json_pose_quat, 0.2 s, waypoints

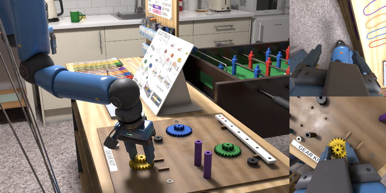R 261 -474 37, 30 16 -94, 47 -89 0, 45. L 350 538 154, 0 0 -100, 60 -80 0, 94. Base. Camera -214 -1207 524, 52 78 -34, 83 -56 -3
{"right": {"position": [0.261, -0.474, 0.037], "rotation": [0.042, -0.956, -0.236, -0.169], "gripper": 0.045}, "left": {"position": [0.350, 0.538, 0.154], "rotation": [0.002, 0.948, 0.318, 0.001], "gripper": 0.094}, "base": [0.000, 0.000, 0.000]}

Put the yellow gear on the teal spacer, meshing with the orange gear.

{"right": {"gripper": 0.005}}
